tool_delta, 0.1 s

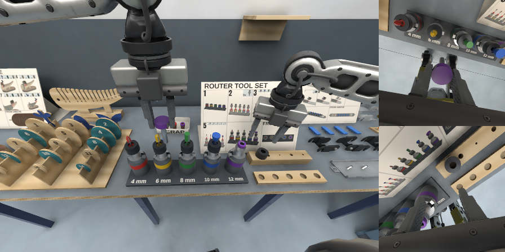R 243 296 289, -1 100 1, 91 1 -42, 58. L -60 176 215, 0 100 0, 100 0 7, 33. Base. Camera 463, 0 66 75, 100 0 0

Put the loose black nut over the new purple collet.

R508508504499500481500 L500500500500500500490 B500500500
